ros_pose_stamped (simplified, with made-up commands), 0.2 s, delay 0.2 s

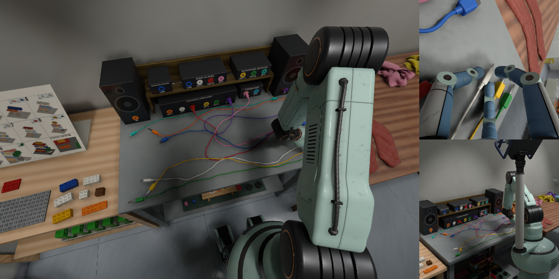R 334 -366 19, 0 -76 -64, -88 -31 37, 21, tips 0 -18 146, 16 9 146, -16 10 146. Base. Head -15 58. Camera 40 192 714, 51 -14 -85, -26 -97 0
pose: {position: {x: 0.3341, y: -0.3657, z: 0.0192}, orientation: {x: 0.780, y: -0.463, z: 0.214, w: 0.363}}
gripper: {position: 0.0210}
thumb: {thumb_x: 0.0000, thumb_y: -0.0177, thumb_z: 0.1461}
index: {index_x: 0.0162, index_y: 0.0095, index_z: 0.1463}
middle: {middle_x: -0.0162, middle_y: 0.0101, middle_z: 0.1461}
base: {forward: 0.0000, left: 0.0000, turn_left: 0.000}
head: {pan: -0.262, tilt: 1.013}

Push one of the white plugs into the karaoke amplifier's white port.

pose: {position: {x: 0.3329, y: -0.3652, z: 0.0151}, orientation: {x: 0.781, y: -0.463, z: 0.212, w: 0.363}}
gripper: {position: 0.0099}
thumb: {thumb_x: 0.0000, thumb_y: -0.0119, thumb_z: 0.1468}
index: {index_x: 0.0105, index_y: 0.0058, index_z: 0.1468}
middle: {middle_x: -0.0106, middle_y: 0.0060, middle_z: 0.1467}
base: {forward: 0.0001, left: 0.0000, turn_left: 0.000}
head: {pan: -0.260, tilt: 1.011}
